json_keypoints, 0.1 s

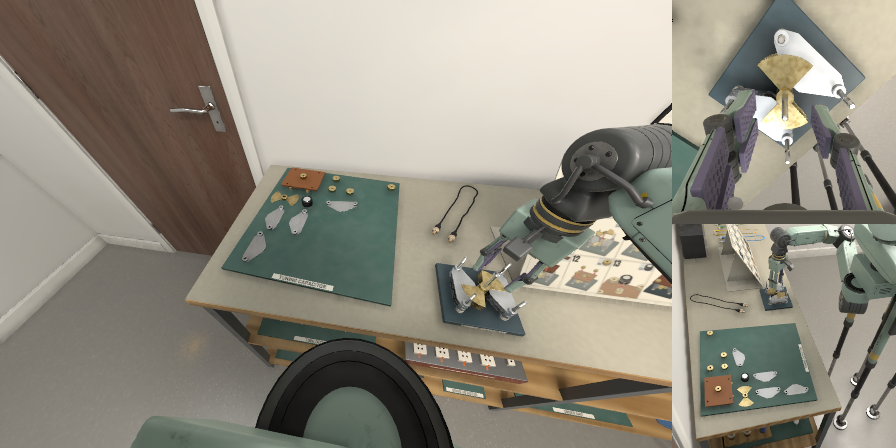R 500 -267 114, 0 0 -100, -78 -63 0, 48. Base. Camera 234 12 495, 67 10 -74, 15 -99 0
{"arm": {"points": [499.9, -267.0, 233.5, 526.8, -245.5, 113.7, 474.1, -288.0, 113.4]}, "base": [0.0, 0.0, 0.000]}

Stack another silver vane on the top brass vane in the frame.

{"arm": {"points": [520.8, -238.9, 260.6, 566.3, -214.7, 140.5, 474.9, -263.0, 140.6]}, "base": [-0.1, -0.1, 0.000]}
